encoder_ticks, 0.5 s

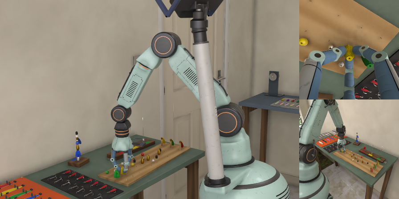R joints -21 27 116 -5 29 -64, 387 160 37, 0 1 -100, 0 100 1, 16, tips 0 -15 147, 14 8 148, -14 8 147. Torso joints 265. Base. Camera -676 1250 679, 62 -75 -22, -77 -63 -2
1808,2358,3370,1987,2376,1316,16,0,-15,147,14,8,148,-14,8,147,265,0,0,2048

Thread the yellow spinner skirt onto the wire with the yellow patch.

1818,2323,3364,1996,2417,1296,1,0,-8,143,3,2,142,-4,2,142,265,0,0,2048
